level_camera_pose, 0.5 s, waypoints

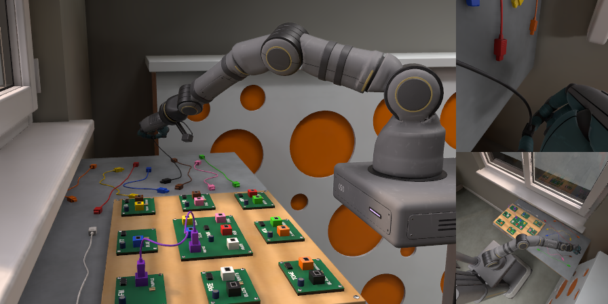R -210 269 1396, -6 59 80, -100 -1 -7, 3, tips 15 27 90, 15 49 92, 5 38 53. Base. Camera 1133, 0 22 98, 100 1 0
R448567599494559580400499493003t500500500i500500500m500500500 B500500500

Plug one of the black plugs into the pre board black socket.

R449540585496570571401488507000t500503499i501496498m500500499
